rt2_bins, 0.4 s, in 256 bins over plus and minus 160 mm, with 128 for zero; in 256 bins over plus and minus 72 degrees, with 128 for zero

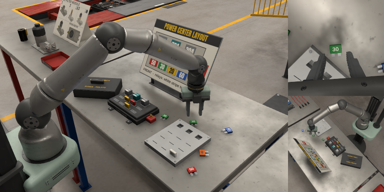R 530 -373 58, 0 0 -100, 62 -78 0, 41. Base. Camera -341 -796 767, 66 52 -54, 59 -80 -5

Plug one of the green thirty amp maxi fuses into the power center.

0 128 128 113 128 128 127 160 128 128 128
